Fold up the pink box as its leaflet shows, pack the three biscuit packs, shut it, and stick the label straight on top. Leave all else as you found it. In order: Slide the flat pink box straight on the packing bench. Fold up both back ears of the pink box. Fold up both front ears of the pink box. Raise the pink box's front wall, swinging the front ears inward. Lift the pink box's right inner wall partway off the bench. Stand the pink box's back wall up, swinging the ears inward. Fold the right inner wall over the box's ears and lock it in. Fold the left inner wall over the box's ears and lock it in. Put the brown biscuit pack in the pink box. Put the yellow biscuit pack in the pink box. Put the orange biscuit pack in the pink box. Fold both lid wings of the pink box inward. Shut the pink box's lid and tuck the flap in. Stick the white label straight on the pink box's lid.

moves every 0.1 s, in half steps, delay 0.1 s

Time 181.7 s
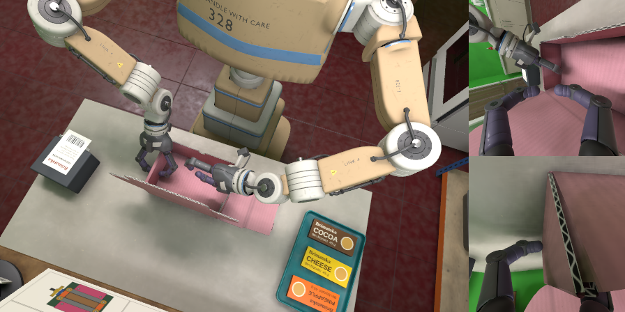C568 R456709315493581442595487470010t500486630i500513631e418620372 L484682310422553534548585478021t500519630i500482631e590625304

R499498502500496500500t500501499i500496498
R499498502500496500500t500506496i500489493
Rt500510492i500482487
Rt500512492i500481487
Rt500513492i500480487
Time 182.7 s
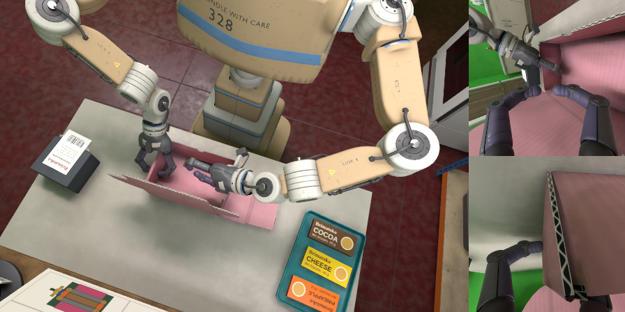C568 R456709315494581442596488473004t500488629i500509630e417620373 L482682310423554533549584478015t500516630i500485631e588625304

L411500528485494490500t500497500i500505500
L405502531483494489500t500497500i500505500e396482518
L405502531480494490500t500496500i500505500e391480527
L408502529480494490500t500496500i500505500e393484537
L416504526484494492500t500496500e401490543
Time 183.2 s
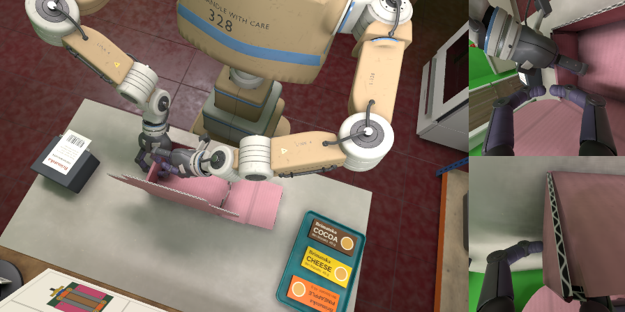C568 R456709315494581442596488473004t500488629i500509630e417620372 L459683316426564522556576468003t500511630i500492631e565622307

L444518519489494495500t500496500
L473530509492496498500t500496500
L494532504t500499498i500505497
L502524501t500499498
L504520500i500505497
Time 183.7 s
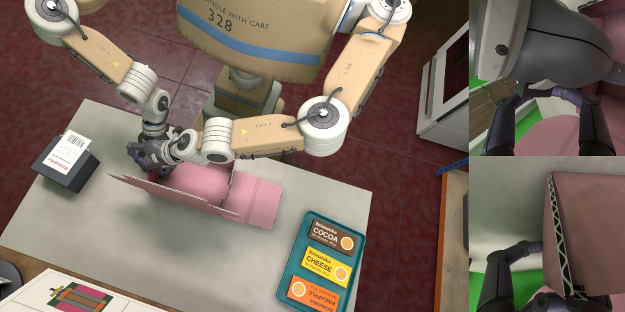C568 R456709315494581442596488473004t500488629i500509630e417620372 L446689320429569514561571464000t500507631i500494632e549623314

L507524499
L507532499
Rt500510494i500485491 L507540499i500505498
Rt500504498i500494497 L506540501t500503501
R504498502t500499500i500501500 L506540501i500506498
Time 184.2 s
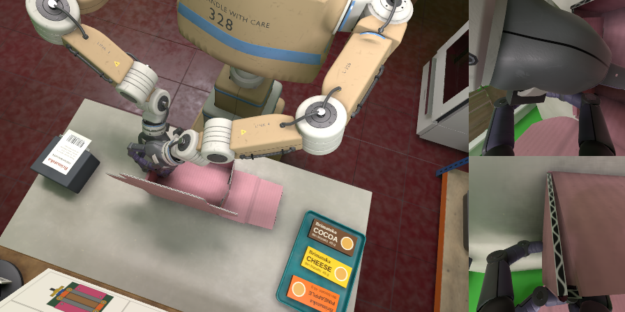C568 R456709315494581442596488473004t500488630i500509631e417620373 L446691320429569512561570463000t500503628i500492631e549624315

Rt500497500i500503500 L506542501t500505501
R504496502t500495500i500505499 L506542501t500506501i500506498
Rt500493499i500509499 L506542501t500507501
Rt500494500i500507500 L506538501
R500498500t500499500 L504518502t500508502
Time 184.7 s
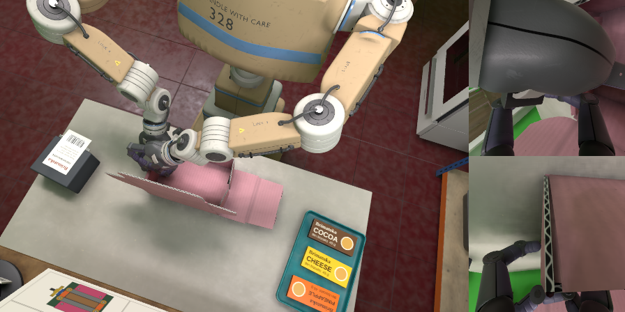C568 R456709315495581442596487474015t500482630i500514630e417620373 L446692320430570512562569462000t500501627i500490630e548624315

L503494504i500506499
Rt500502500 L506468501507502508500t500511503i500501500
L519446498508500511500t500513504i500492501
L553452492512502512500t500512501i500487501e568484462
L585472486514502511500e595500455
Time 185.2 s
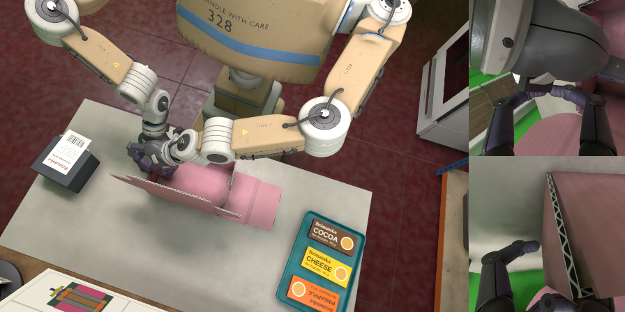C568 R456709315495581442596487473020t500481630i500518630e417620372 L447686319429569514561570465006t500513630i500491630e551622313

L602490478517502511500e609514460
L600494478519502511500t500501500i500498500
L600494478520502510500t500499500
L597494479520504510500
L582494482515504510500i500501500
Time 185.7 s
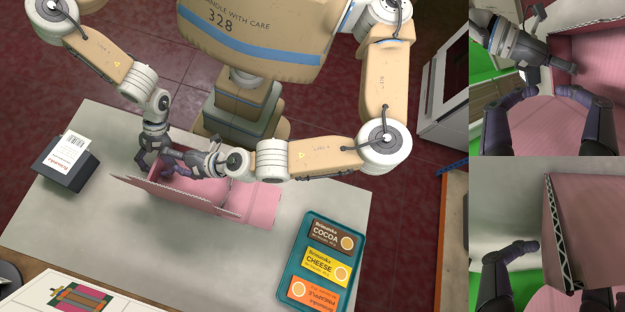C568 R456709315495581442596487473020t500481630i500518630e417620372 L471682314423559523554580475024t500521630i500480631e579624304

L564496487512502508500
L534496494t500499501
L512498499i500501500
Lt500499500
hold
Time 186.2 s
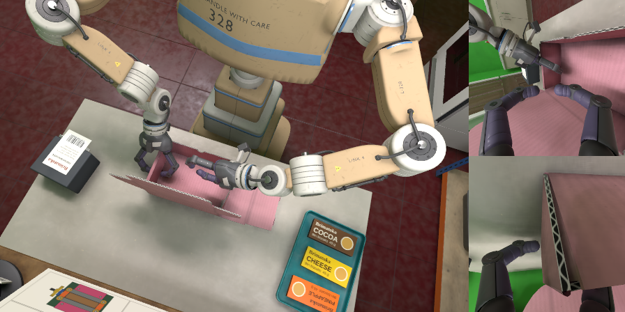C568 R456709315494581442596487473020t500481630i500518630e417620372 L484681311420553529549585481021t500519630i500481631e593626304

L501498503
hold
L499498502
L496498498
hold
hold
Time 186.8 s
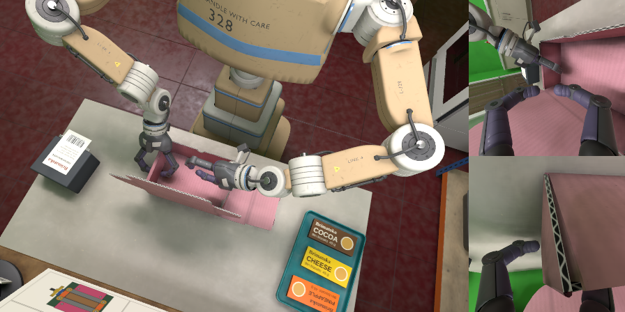C568 R456709315494581442596487473020t500481630i500518630e417620372 L484682310420553529549585481020t500518630i500482631e593626304

hold
R499470502501498503500t500498500i500502500 L527496495496500489500t500507500i500493500
R499442502503494504500 L558496486493498479500t500512501i500488500e523456498
R501418503510496503500t500499500 L581494480490496471500e532444498
R505410504517496502500 L592492476489496468500e535438501
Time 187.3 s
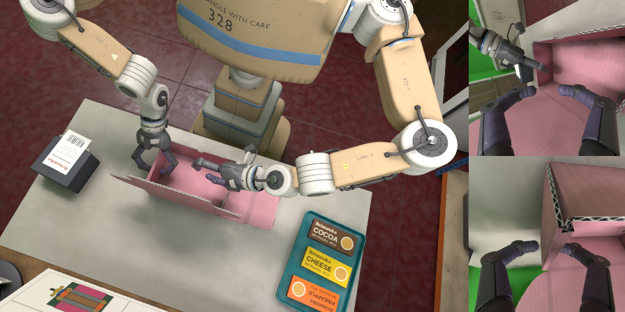C568 R456701315495582443596489476023t500479630i500519631e417616373 L491682308425561527557579479036t500527631i500474631e595622304

R515424505528482507500 L597494474489496463500e530442506
R525448503533466514500 L595496473487498463500e524446505
R532470502536456518500 L592514476488498461500t500500499e508456506
R536478500534452517500 L589526472486498460500
R536488500531450515500 L579544474486500460500
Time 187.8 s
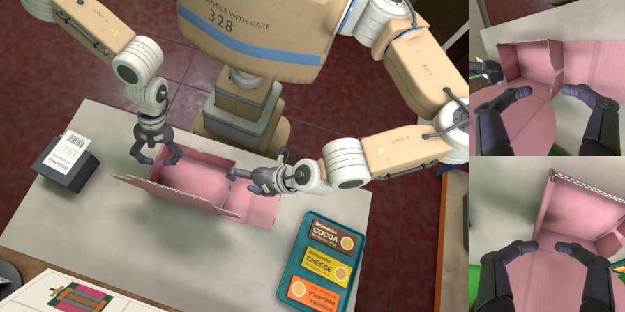C568 R462687316497594465600503500023t500480630i500520631e423600370 L517684301448584517580555474044t500530630i500470631e604608305

R534494499527446513500 L572556475485500462500
R536502495521442508500 L567566477488500461500
R537512493513442502500e536500486 L560566478489500463500
R535522493504440495500 L551556483489500468500
R537528489498438490500 L540542486490500475500
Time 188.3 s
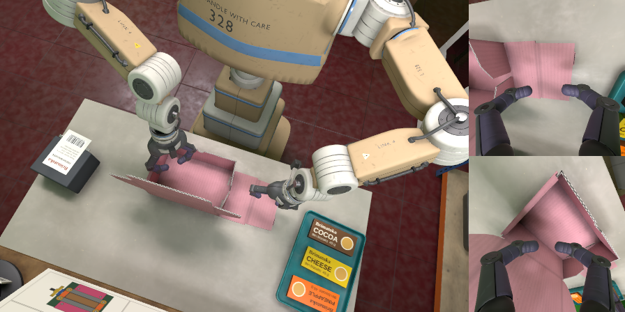C568 R472689315503598483587506549023t500480630i500520631e437598365 L536700294478597507593523470044t500530630i500470631e598607305

R537532489497438488500 L521524493
R535534488497438488500
R533538487496444489500 L501498503
R534548490498448490500
R526558493498458495500
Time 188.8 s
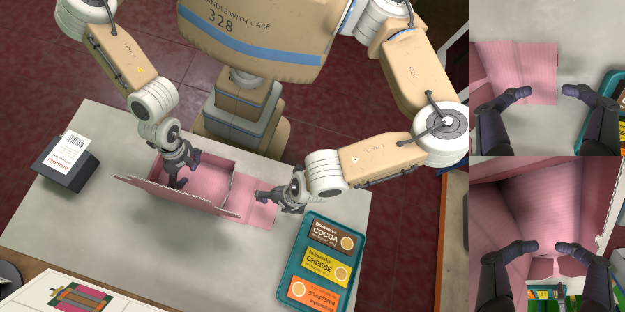C568 R482699311521597488549500587023t500480630i500520631e439604363 L540705292486599504594514470044t500530630i500470631e595608304

R520566496497468496500
R512556499498482499500
R504538500498492499500
R501528503
R500524504
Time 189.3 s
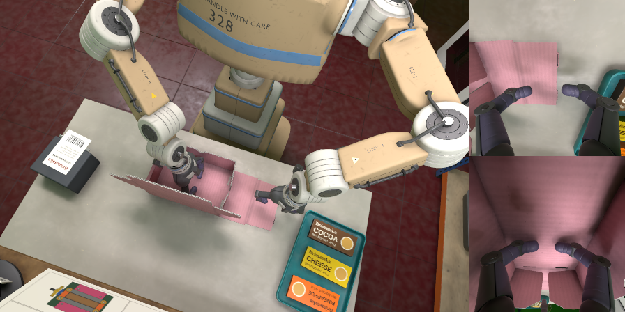C568 R486713310525597492530500595023t500480630i500520631e446616360 L540705292486599504594514470044t500530630i500470631e595608304

R499516506
Ri500500502
Rt500501501i500500501
Rt500503501i500496501
Rt500504500i500494499
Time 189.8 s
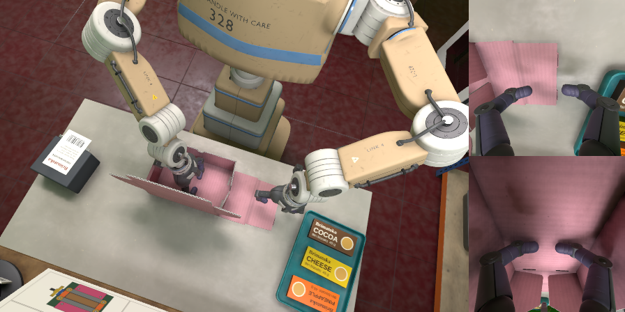C568 R486714309525596491530501595023t500480628i500520628e447617360 L540705292486599504594514470044t500530630i500470631e595608304

Rt500505500i500493499
hold
Rt500502501i500498501 L496494503
Rt500499502i500501502
Rt500498503i500502503
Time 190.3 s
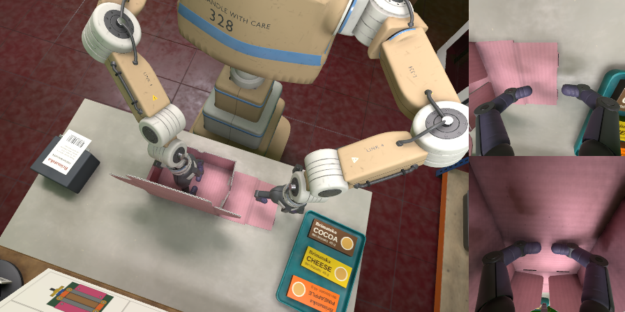C568 R486714309525596491530501595013t500484626i500514626e447617360 L540705292486599504594514470044t500530630i500470631e594608304

Ri500503503
Rt500497504i500504504
Ri500505504 L499508502
L501526503
L502538501
L501538503
Ri500506504 L491526505
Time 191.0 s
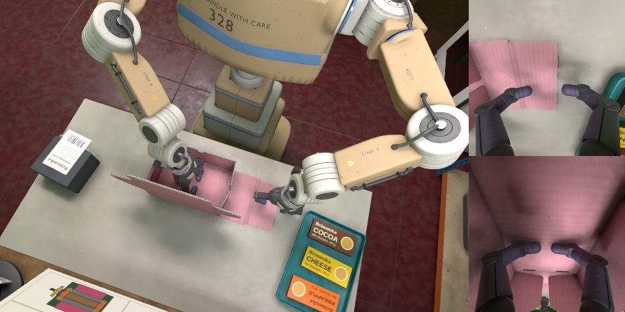C568 R486714309525596491530501595013t500483626i500514626e447617360 L540710292486599504594514470044t500530630i500470631e594611303

L480512508
L475490510
L482470509501500503500
Rt500496504 L485450508503500508500e510468503
L482440509506500516500e527468504
